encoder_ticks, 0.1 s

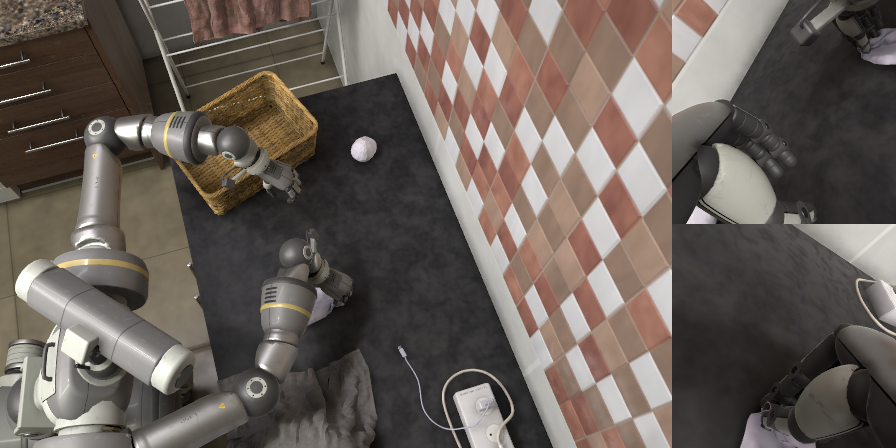R joints 122 -17 -91 60 -134 96 -78, 738 191 21, 0 0 -100, 90 -44 0, 0, tips 12 32 105, 18 41 105, 4 39 106, -11 38 103, -24 40 92. L joints -46 85 95 115 95 -61 -2, 621 405 134, 0 0 -100, -93 38 0, 28, tips 13 -19 105, 18 -60 105, 3 -60 105, -10 -60 102, -23 -62 92. Torso joints 83. Camera 708 -334 1529, 2 42 -91, 99 -10 -2
3434,1857,1016,2727,522,3135,1161,0,12,32,105,18,41,105,4,39,106,-11,38,103,-24,40,92,1529,3011,3126,3359,3126,1358,2021,28,13,-19,105,18,-60,105,3,-60,105,-10,-60,102,-23,-62,92,83

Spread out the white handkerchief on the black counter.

3427,1830,1010,2673,517,3136,1178,0,15,55,96,16,28,100,3,33,103,-11,38,103,-24,39,92,1529,3011,3125,3358,3126,1358,2020,28,13,-19,105,18,-60,105,3,-60,105,-10,-61,102,-23,-62,92,83
